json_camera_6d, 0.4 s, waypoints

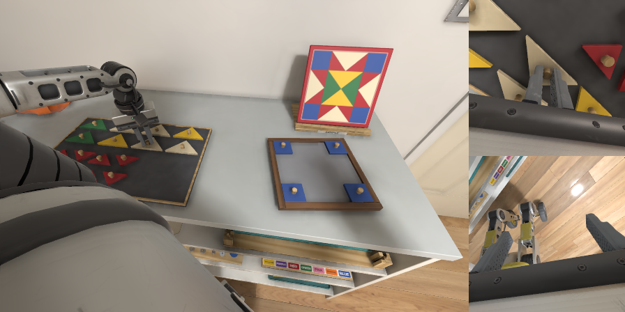R 378 194 86, 0 68 74, 78 46 -43, 110. L -280 -49 617, -1 68 74, -92 29 -27, 13. Base. Head 39 47. Camera 1254, 0 -68 -74
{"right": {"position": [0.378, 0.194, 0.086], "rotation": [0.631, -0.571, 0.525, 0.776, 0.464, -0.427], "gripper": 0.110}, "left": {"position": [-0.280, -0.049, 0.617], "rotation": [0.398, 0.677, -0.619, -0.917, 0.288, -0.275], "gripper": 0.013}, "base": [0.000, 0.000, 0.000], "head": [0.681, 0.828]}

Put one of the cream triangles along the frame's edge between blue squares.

{"right": {"position": [0.377, 0.194, 0.086], "rotation": [0.631, -0.571, 0.525, 0.776, 0.465, -0.427], "gripper": 0.110}, "left": {"position": [-0.276, -0.060, 0.603], "rotation": [0.398, 0.678, -0.618, -0.917, 0.289, -0.274], "gripper": 0.000}, "base": [0.000, 0.000, 0.000], "head": [0.680, 0.828]}
